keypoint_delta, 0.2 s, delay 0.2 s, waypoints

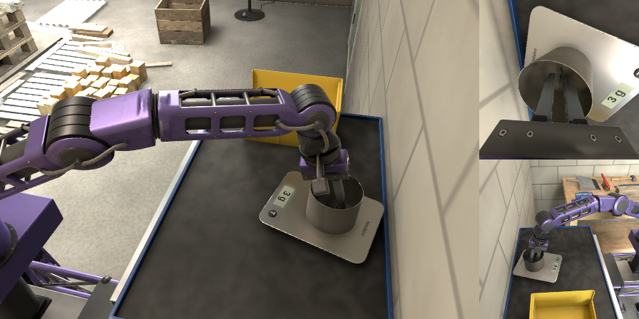R 180 576 488, 31 95 1, -92 29 26, 14. Camera 621, -1 68 74, 100 2 0

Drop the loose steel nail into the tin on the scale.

R494485500
